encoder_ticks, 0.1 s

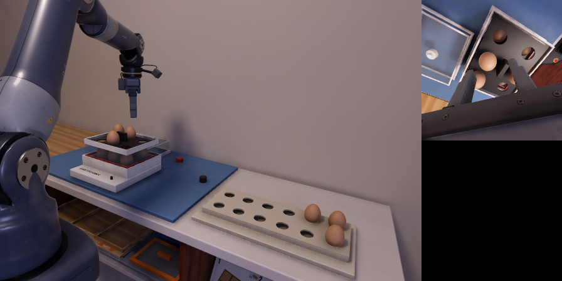R joints -21 39 62 0 79 66, 557 192 227, 1 0 -100, -70 -71 0, 56. Torso joints 547. Base. Camera -139 -481 426, 85 44 -29, 48 -88 6
1808,2493,2750,2048,2945,2795,56,547,0,0,2048

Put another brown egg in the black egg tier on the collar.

1883,2463,2814,2047,2912,2718,56,547,0,0,2048
